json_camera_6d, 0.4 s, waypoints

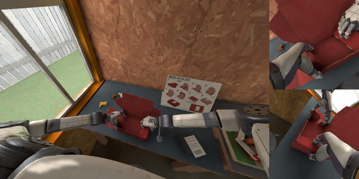R 97 292 676, 4 67 74, -90 -30 32, 38, tips 15 22 124, 21 72 126, 4 78 125, -12 72 122, -28 72 109. L -108 259 709, 32 76 57, -43 65 -63, 96, tips 15 11 123, 21 -105 125, 5 -107 125, -13 -105 122, -28 -104 103. Camera 748, 0 -70 -72
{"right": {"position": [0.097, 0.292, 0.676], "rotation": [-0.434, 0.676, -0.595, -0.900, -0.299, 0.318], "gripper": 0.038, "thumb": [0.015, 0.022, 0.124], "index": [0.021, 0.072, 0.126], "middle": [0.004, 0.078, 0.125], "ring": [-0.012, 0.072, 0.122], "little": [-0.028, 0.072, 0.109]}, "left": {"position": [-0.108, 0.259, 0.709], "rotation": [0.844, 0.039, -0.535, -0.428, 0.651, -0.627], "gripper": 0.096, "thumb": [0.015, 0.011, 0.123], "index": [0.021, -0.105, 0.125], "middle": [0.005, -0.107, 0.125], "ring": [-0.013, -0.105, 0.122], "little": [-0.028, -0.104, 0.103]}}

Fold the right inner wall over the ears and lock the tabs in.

{"right": {"position": [0.101, 0.292, 0.684], "rotation": [-0.368, 0.848, -0.380, -0.927, -0.303, 0.220], "gripper": 0.017, "thumb": [0.015, 0.029, 0.124], "index": [0.021, 0.065, 0.125], "middle": [0.004, 0.076, 0.125], "ring": [-0.012, 0.068, 0.121], "little": [-0.028, 0.070, 0.109]}, "left": {"position": [-0.109, 0.262, 0.712], "rotation": [0.842, 0.021, -0.539, -0.427, 0.636, -0.642], "gripper": 0.086, "thumb": [0.013, 0.008, 0.123], "index": [0.021, -0.105, 0.125], "middle": [-0.009, -0.092, 0.126], "ring": [0.007, -0.112, 0.118], "little": [-0.028, -0.105, 0.102]}}
